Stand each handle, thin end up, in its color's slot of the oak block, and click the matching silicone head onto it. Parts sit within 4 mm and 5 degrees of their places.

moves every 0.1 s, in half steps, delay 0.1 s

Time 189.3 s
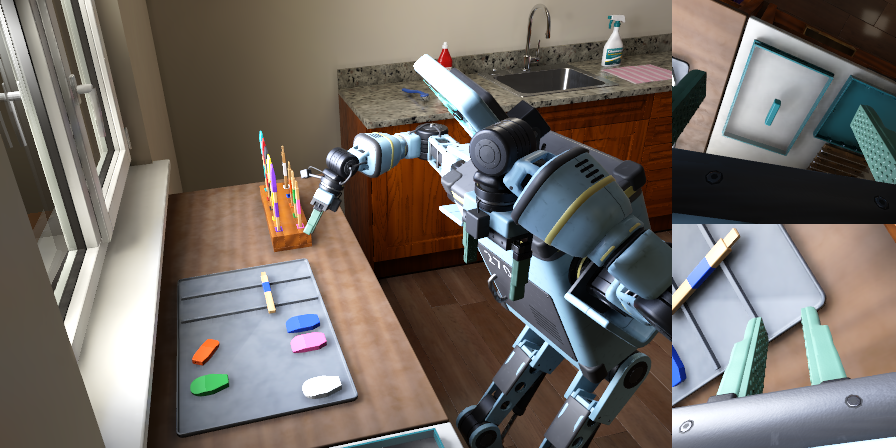C529 R468705611453583472516540590027e560663667 L555639443500600500539500408110e604621398

R460506428473540455500
R458508436476542456500
R455510443478542457500e409486454
R453510451483542456500e414484451
R450512457485542454500
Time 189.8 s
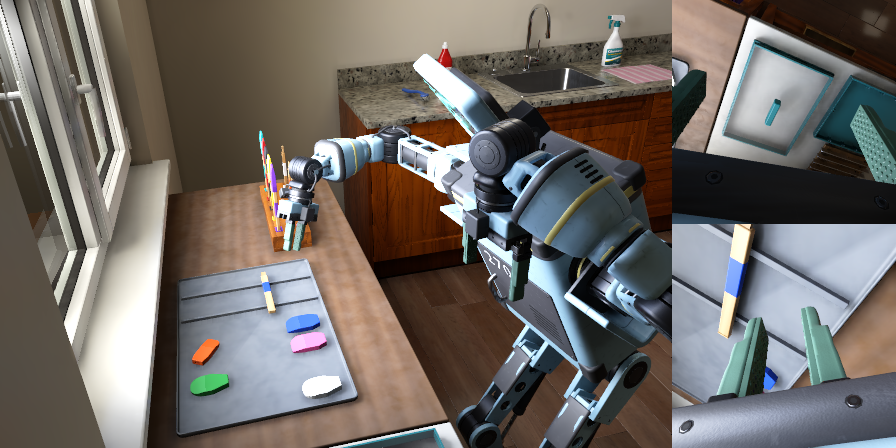C529 R457708592478590463564542564027e532660657 L555639443500600500539500408110e605621398

R447514462488542452500
R447514469488542450500
R447514470490540451500
R461522473494530462500
R483536474498514481500
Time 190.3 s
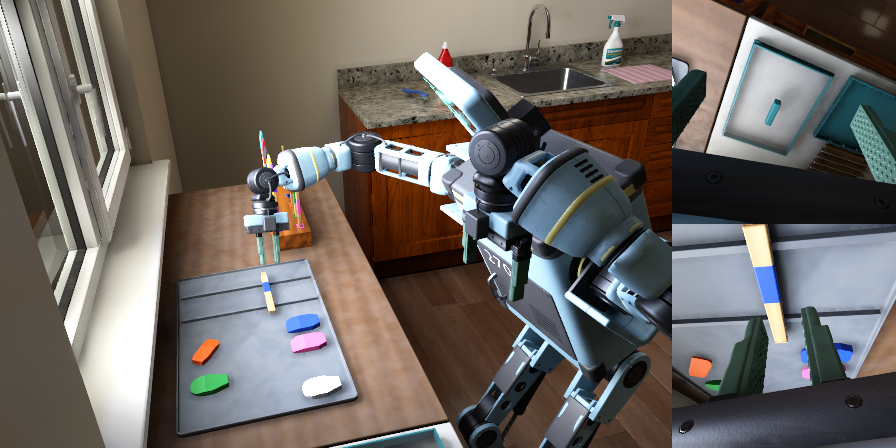C529 R443711581505589455595509529027e511659638 L555639443500600500539500408110e605621398

R497534483499504496500
R501516494
hold
hold
hold
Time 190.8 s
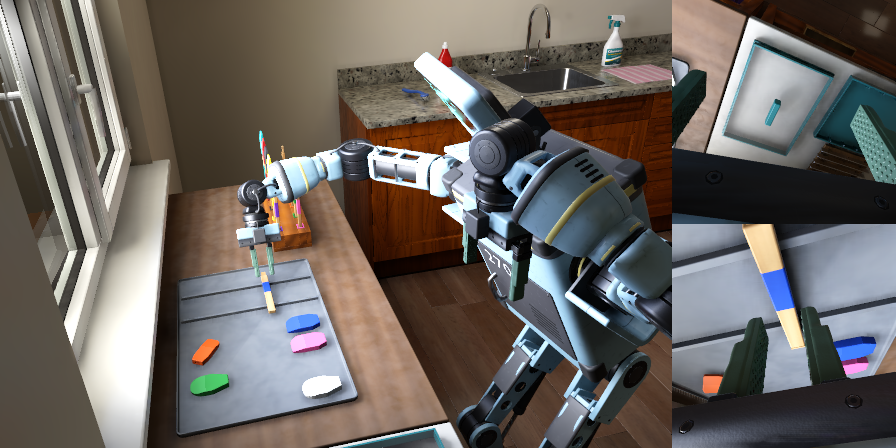C529 R441717577510588453597501523027e507661633 L555639443500600500539500408110e605621398

R502508490
R504516480
R505520478
R504520482
R504526482
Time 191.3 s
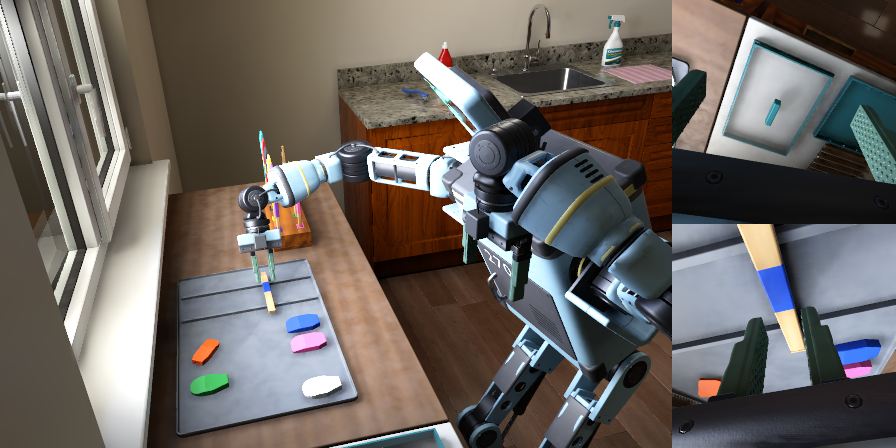C529 R442720574510588453597501523027e506662632 L555639443500600500539500408110e605621397

R504530482
R503528486
R502520490
R502514492
R501510494
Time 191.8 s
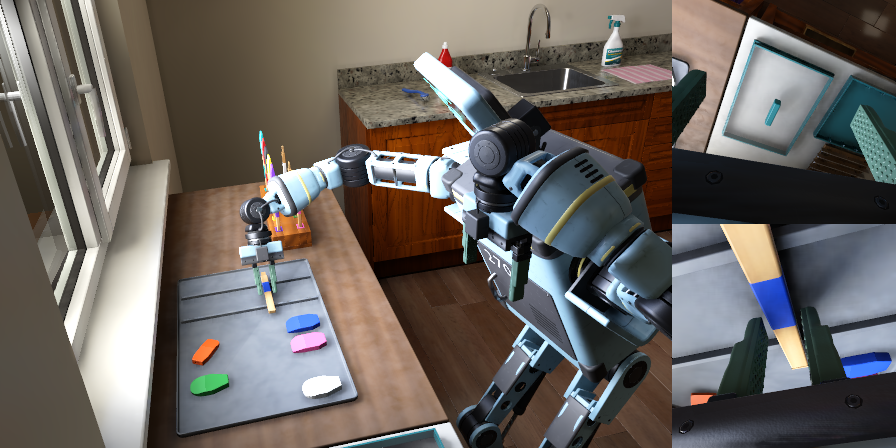C529 R442727570510588453597501523027e505664630 L555639443500600500539500408110e605621397

hold
hold
hold
R500500500500500500473
hold
hold
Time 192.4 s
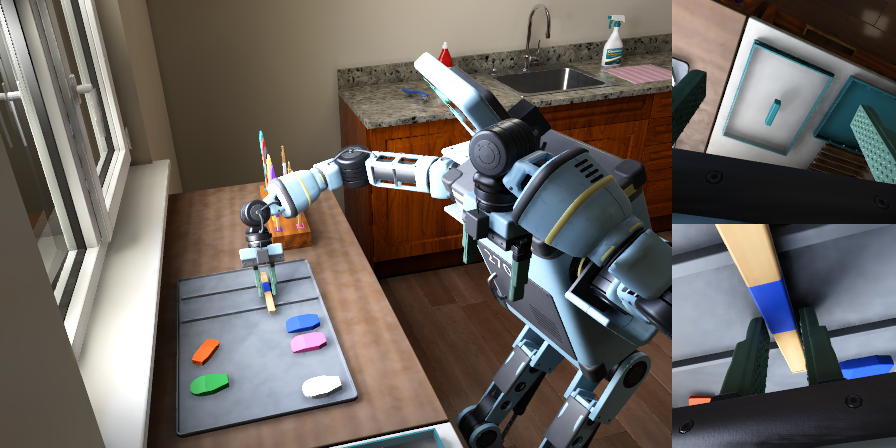C529 R443728569510588453597501523018e505665630 L555639443500600500539500408110e605621397

hold
R500486500
R500458500
R519446506494494507500
R556456518486484519500
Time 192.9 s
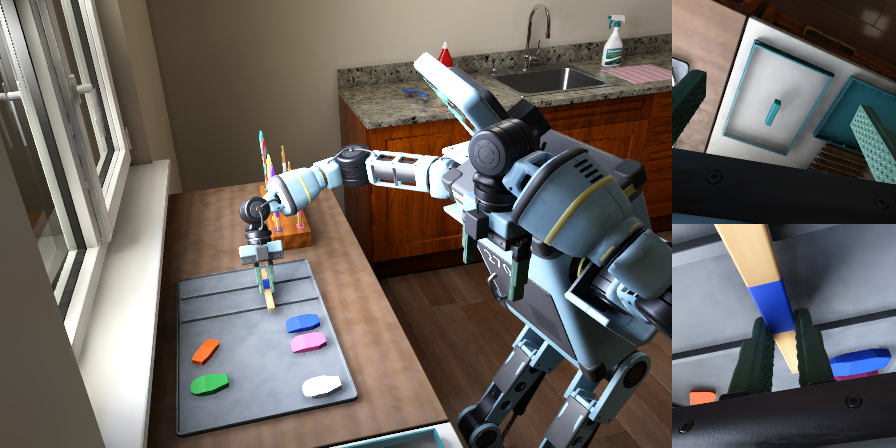C529 R443724569510588453597502523017e505664631 L555639443500600500539500408110e605621397

R584468530479476530500
R595468542477468540500
R596462551478464545500
R585454561484464548500
R571444572491464551500
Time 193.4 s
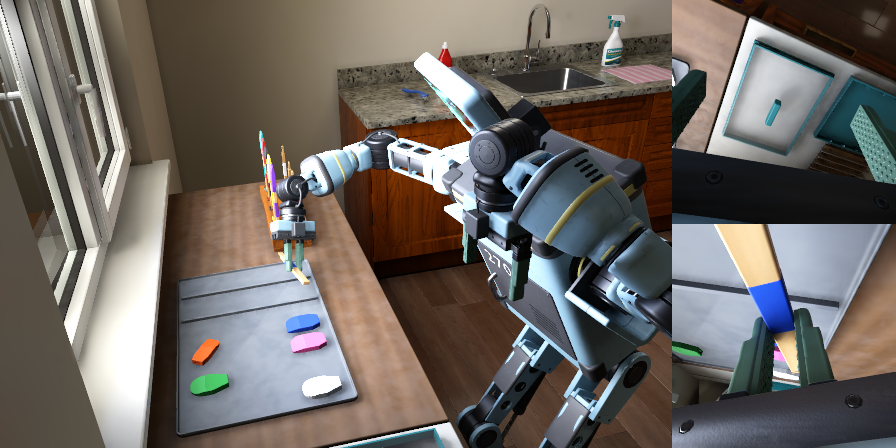C529 R463713579496580440584535542017e529662654 L555639443500600500539500408110e605621397

R554436585500464551500e618500549
R538434592506468550500e609510535
R522434599512472551500e596512522
R509436604518476553500e583514515
R498442608524480550500
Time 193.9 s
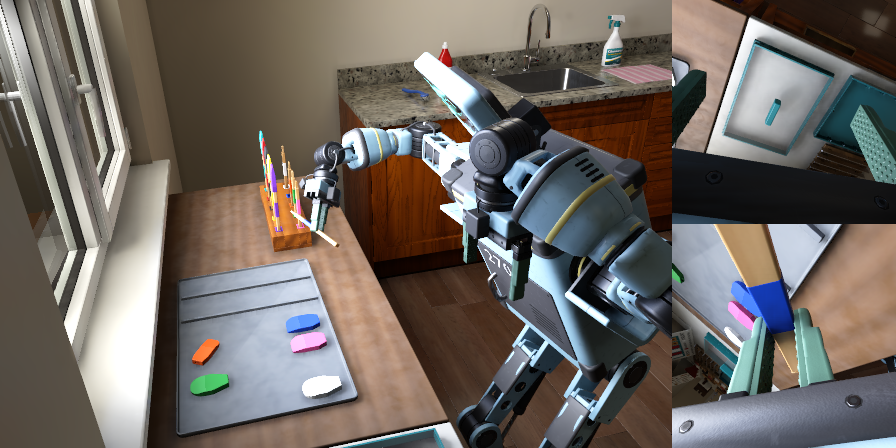C529 R476696602477574437542566563017e560662667 L555639443500600500539500408110e605620398

R486442614526482550500
R482452617529486547500
R475456617531490547500e531518500
R473466621533492546500e529520498
R472476623533494546500e525520499
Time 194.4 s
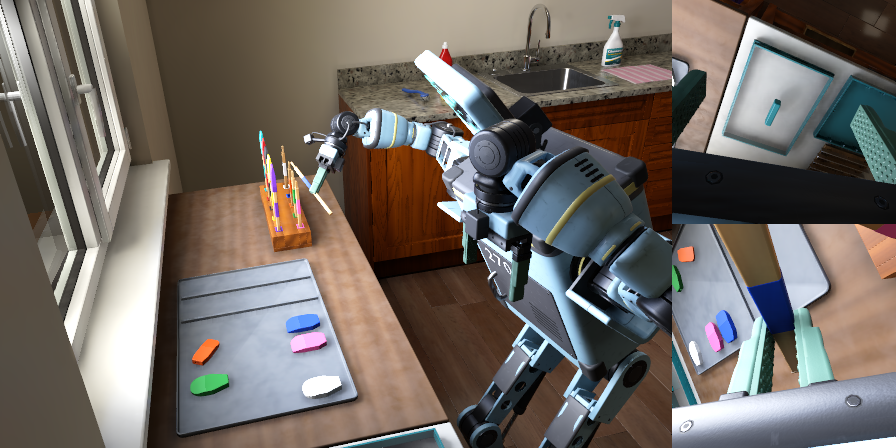C529 R473682633451572451502557582017e573665668 L555639443500600500539500408110e605620397

R473486627534496544500e523520499
R473496627534496542500e519522496
R478512622535498540500e515532495
R483522619533500538500e511536494
R488534614530500533500e508536493
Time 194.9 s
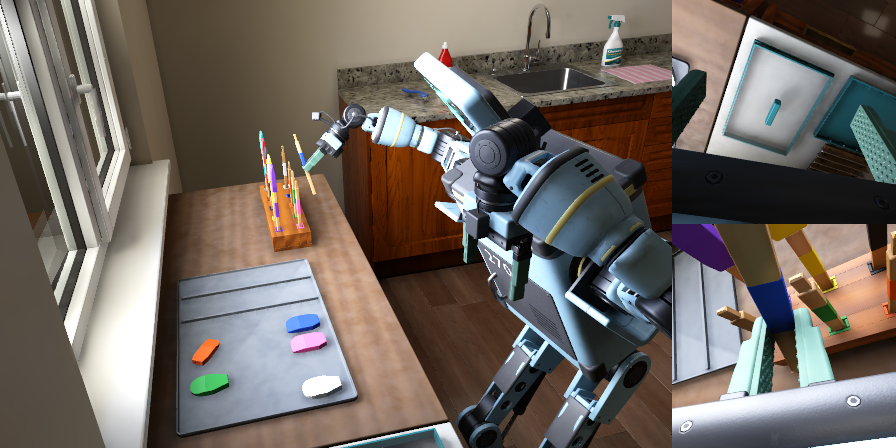C529 R466679667425559469481525595017e578672667 L555639443500600500539500408110e605620398

R492538598525500526500e499532494
R495536573519502518500e497530493
R498524547512502513500
R501514523507500508500
R501504506
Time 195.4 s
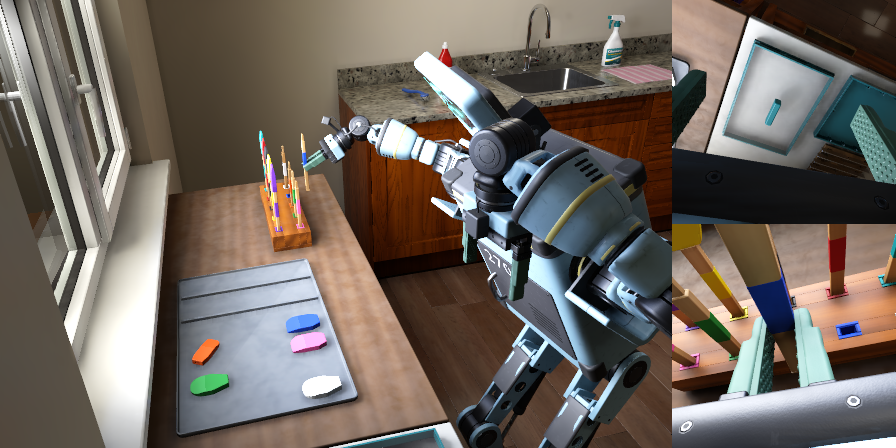C529 R464688690413546481479501598017e578680666 L555639443500600500539500408110e605620397

R498500500500500500500
hold
hold
hold
B502497500
B507490500
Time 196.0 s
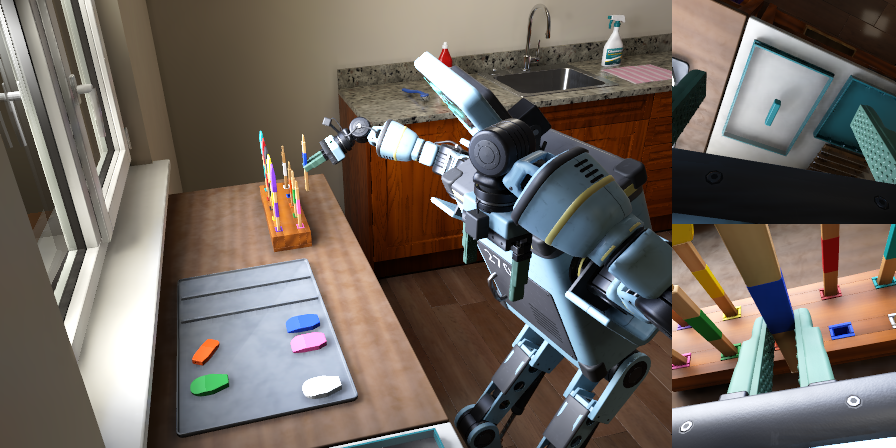C529 R464688691413546481479499598017e578680666 L555639443500600500539500408110e605620397

B513481500
B518475500
B520472500
B518474500
R502496498 B514479500
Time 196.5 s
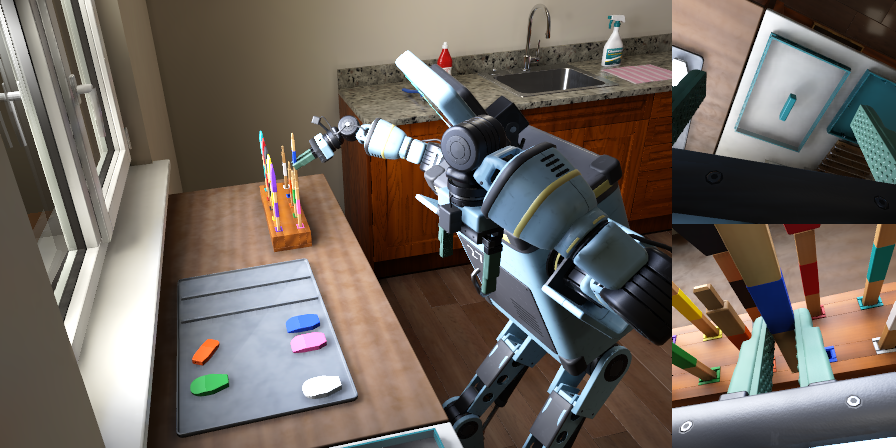C529 R453689698413546481479500598017e567680672 L544639449500600500539500408110e594620404

B509487500
hold
hold
hold
hold
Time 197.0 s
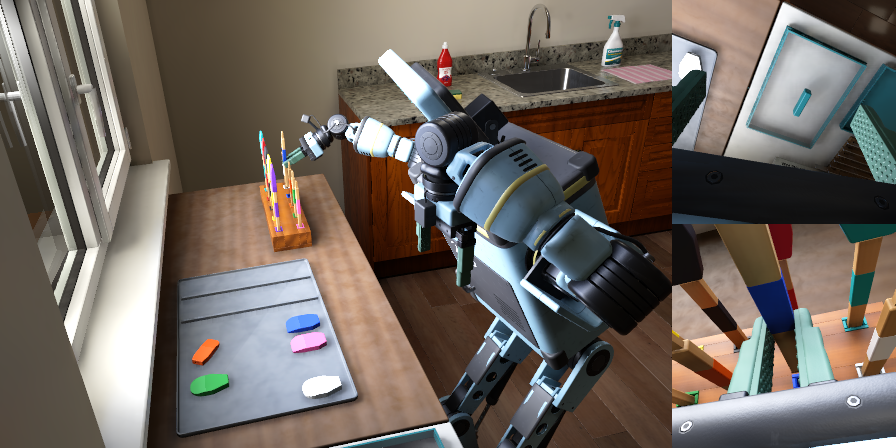C529 R447688702413546481478499598017e561680676 L538639453501600500539499408110e588620408

hold
hold
hold
hold
R502526502
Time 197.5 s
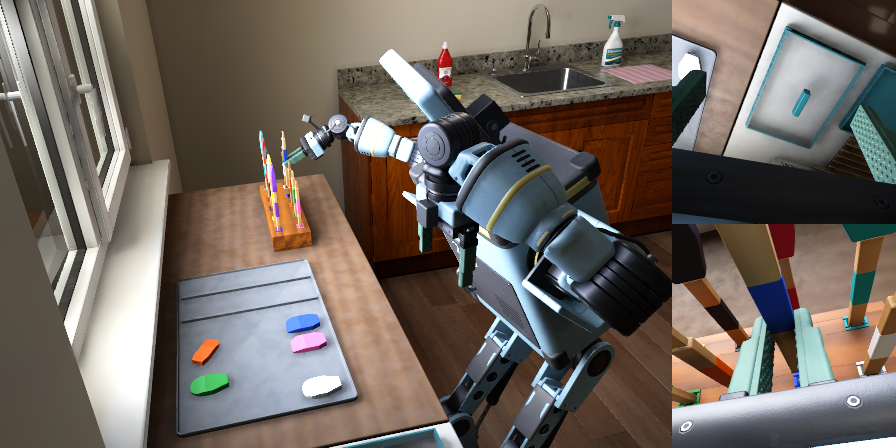C529 R447688702413546481479499598017e561680676 L538639453500600500539500408110e588620408

R501550504
R502546502
R502526500
R502522500
R500522500
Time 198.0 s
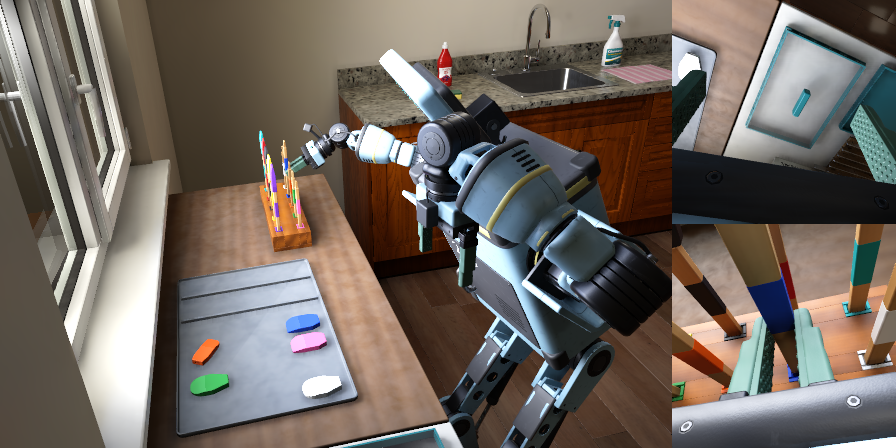C529 R447697702413545481479499598017e562683676 L538639453500600500539500408110e588620408

R500514500
R500506500
R500500500498500500500
hold
R500502498
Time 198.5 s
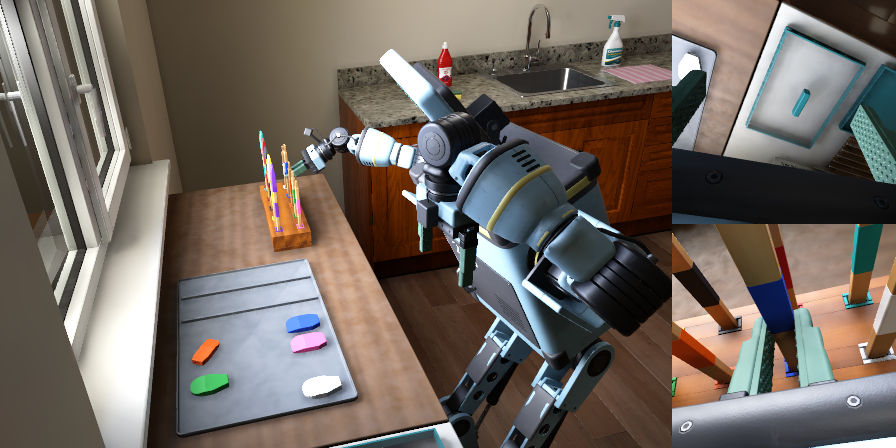C529 R447700702413545481479500598017e562684675 L538639453500600500539500408110e588620408

R500514498
R500528498e499518494
R500532498
R500528498
R500522498
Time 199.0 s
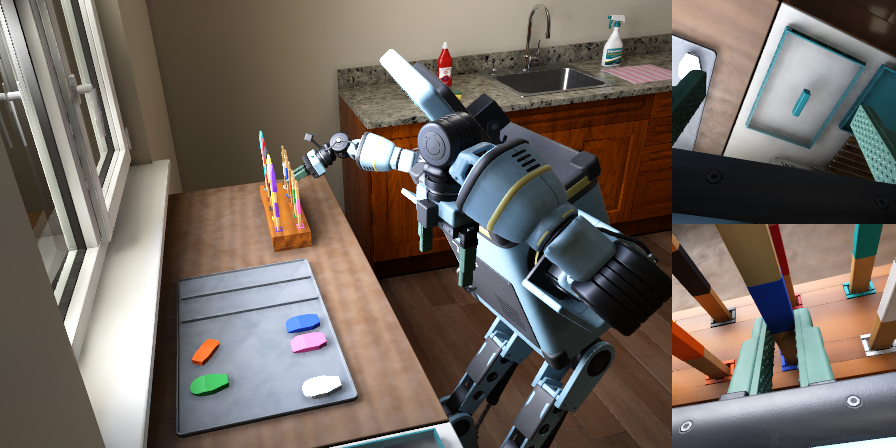C529 R447705702413545482479499598017e562687674 L538639453500600500539500408110e588620408

R500514498
Re502494502
hold
hold
R500500498
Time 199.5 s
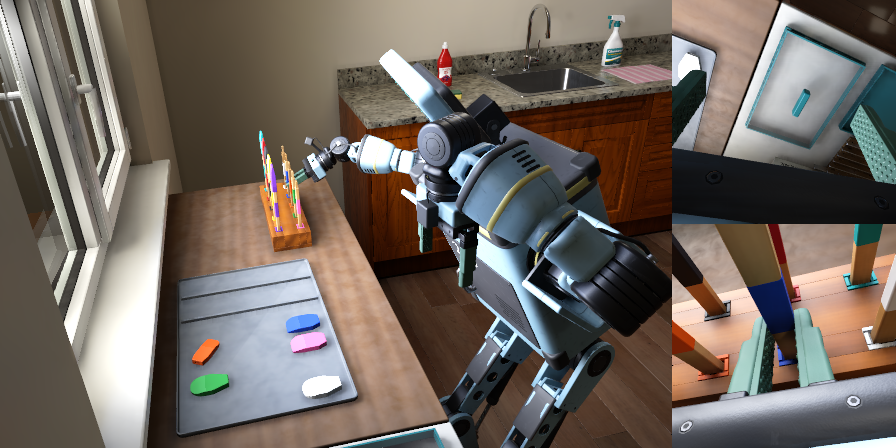C529 R447708702413545482479499598017e562687674 L538639453500600500539500408110e588621408

R500500498500500500540
R500500498500500500540
R500500500498500500540
R500500502498500500530
hold
R500500500
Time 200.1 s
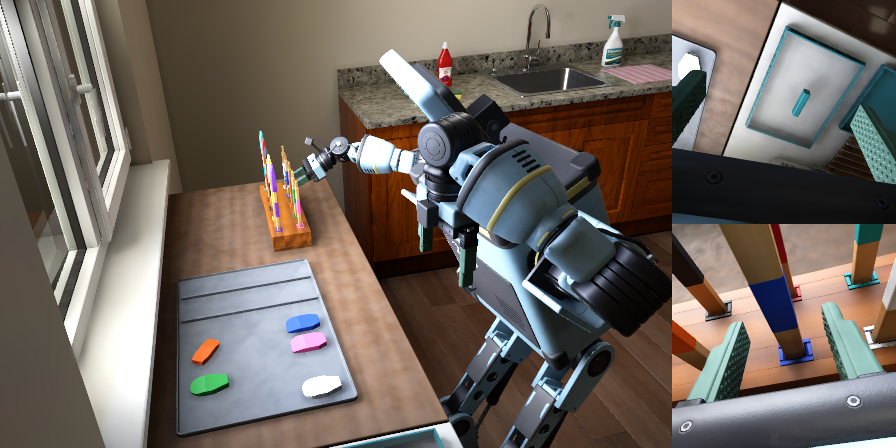C529 R447708702413545481479500598063e562687674 L538639453500600500539500408110e588620408

hold
Re503486505
Re504472509
Re504468509
Re502470509
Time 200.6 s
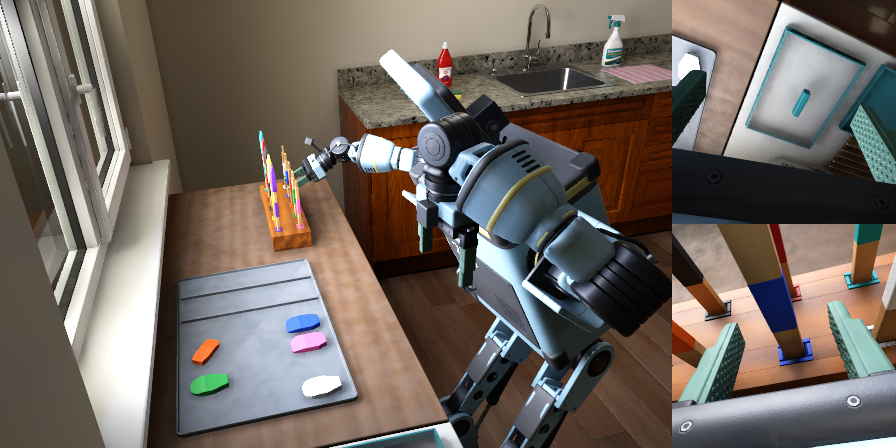C529 R447708702413545481479500598064e563684675 L538639453500600500539500408110e588621408

R502500500e505472507
R518490504e515476505
R541476509
R561474484497494493500
R568476437491482484500
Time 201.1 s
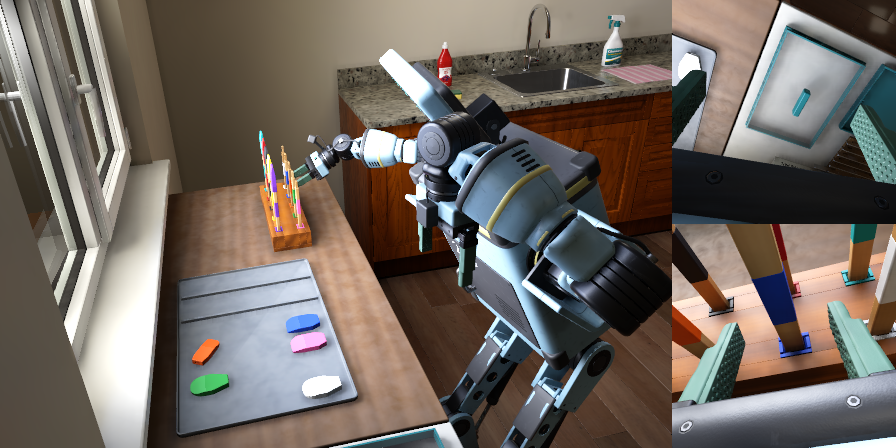C529 R451705703413545481479500598064e567677676 L538639453500600500539500408110e588620408

R564480401486476479500
R555486383485474474500e535466497
R547490373484472470500e525466497
R544492370484472470500e510464500
R538492369484474468500e502458502
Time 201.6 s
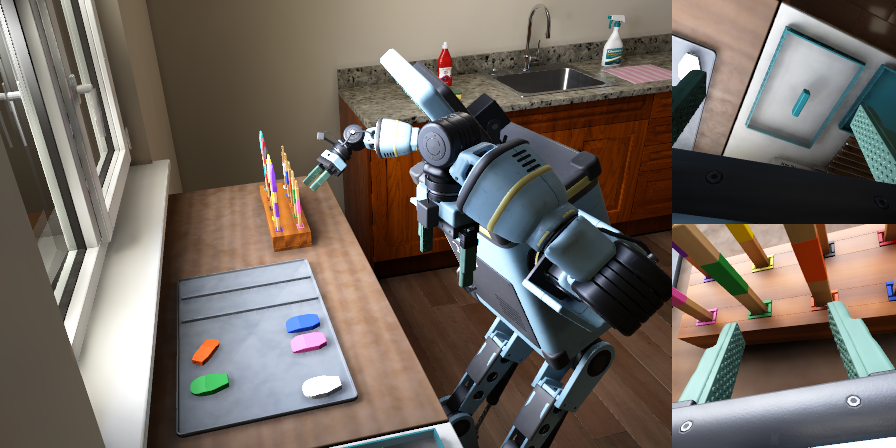C529 R467701678429558460462516591064e580668676 L538639453500600500539500408110e588620408

R533490370485478466500e487460505
R526492366485478464500e472462508
R521494370487480465500e457466509
R515494370491482465500e449468510
R511496369493484466500e432476510
